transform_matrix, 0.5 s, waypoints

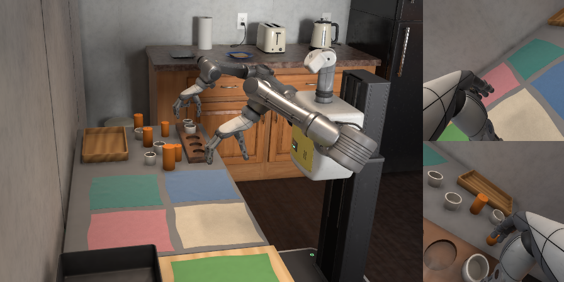R 491 -476 113, 0 0 -100, 100 -10 0, 78, tips 11 4 134, 26 98 135, 7 98 135, -11 44 71. L 492 259 224, 0 0 -100, -100 0 0, 104, tips 9 10 133, 25 -112 135, 7 -113 135, -11 -113 131. Base. Camera 862 1626 853, -21 -90 -38, -98 22 3
right matrix: 0.095 0.995 -0.004 0.491 0.995 -0.095 -0.003 -0.476 -0.004 -0.004 -1.000 0.113; gripper: 0.078; thumb: 0.011 0.004 0.134; index: 0.026 0.098 0.135; middle: 0.007 0.098 0.135; ring: -0.011 0.044 0.071
left matrix: 0.000 -1.000 0.002 0.492 -1.000 0.000 0.000 0.259 0.000 -0.002 -1.000 0.224; gripper: 0.104; thumb: 0.009 0.010 0.133; index: 0.025 -0.112 0.135; middle: 0.007 -0.113 0.135; ring: -0.011 -0.113 0.131
base: 0.000 0.000 0.000

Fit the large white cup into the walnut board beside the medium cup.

right matrix: 0.095 0.995 0.000 0.686 0.995 -0.095 0.000 -0.495 0.000 0.000 -1.000 0.118; gripper: 0.077
left matrix: 0.000 -1.000 0.001 0.493 -1.000 0.000 -0.001 0.259 0.001 -0.001 -1.000 0.224
